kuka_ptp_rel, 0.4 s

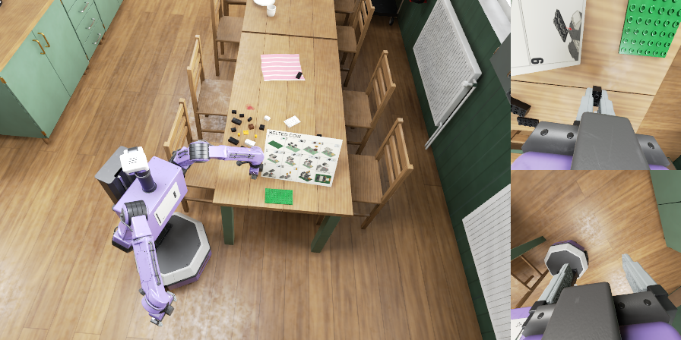R joints 164 -14 -43 105 47 -87 -22, 399 -432 958, 0 0 -100, 0 -100 0, 94. L joints 150 -15 -37 113 52 -65 -18, 425 405 821, -1 1 -100, 26 -96 -1, 14. Torso joints 552. Base. Camera 786 -542 2431, -19 51 -84, 91 41 4

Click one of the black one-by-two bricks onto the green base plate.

R: PTP_REL {A1 -0.05, A2 0.06, A3 -0.01, A4 0.04, A5 -0.02, A6 0.12, A7 -0.09}
L: PTP_REL {A1 -8.83, A2 4.20, A3 4.02, A4 -17.64, A5 -2.14, A6 -4.62, A7 16.23}
L: GRIP(0.3)
